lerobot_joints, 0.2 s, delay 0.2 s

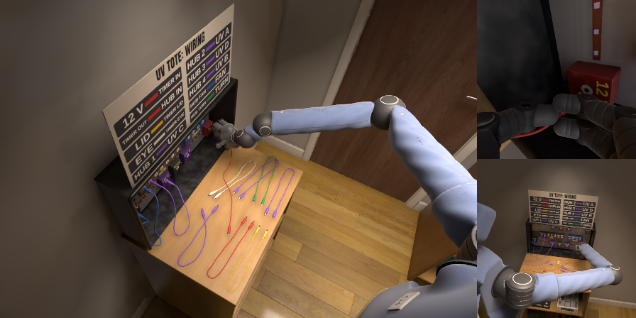R joints 75 43 -95 90 -35 -47 119, 1026 -295 65, 75 -12 -65, 65 -3 76, 0, tips 0 -9 158, 15 5 159, -15 8 160. Torso joints 784. Base. Camera 311 341 1132, 41 -45 -79, -68 -73 7
{"j1.pos": 75.2, "j2.pos": 43.3, "j3.pos": -94.5, "j4.pos": 89.8, "j5.pos": -34.6, "j6.pos": -47.5, "j7.pos": 118.9, "grip.pos": 0, "thumb_x.pos": 0.0, "thumb_y.pos": -9.2, "thumb_z.pos": 158.1, "index_x.pos": 15.2, "index_y.pos": 5.1, "index_z.pos": 158.7, "middle_x.pos": -15.2, "middle_y.pos": 7.6, "middle_z.pos": 159.5, "t1.pos": 783.8, "forward.pos": 0.0, "left.pos": 0.0, "turn_left.pos": 0.0}

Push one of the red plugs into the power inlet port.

{"j1.pos": 74.7, "j2.pos": 43.0, "j3.pos": -93.7, "j4.pos": 89.2, "j5.pos": -34.8, "j6.pos": -48.3, "j7.pos": 120.5, "grip.pos": 0, "thumb_x.pos": 0.0, "thumb_y.pos": -6.9, "thumb_z.pos": 156.5, "index_x.pos": 15.2, "index_y.pos": 4.4, "index_z.pos": 158.1, "middle_x.pos": -15.2, "middle_y.pos": 5.5, "middle_z.pos": 158.1, "t1.pos": 783.7, "forward.pos": 0.2, "left.pos": 0.0, "turn_left.pos": 0.0}
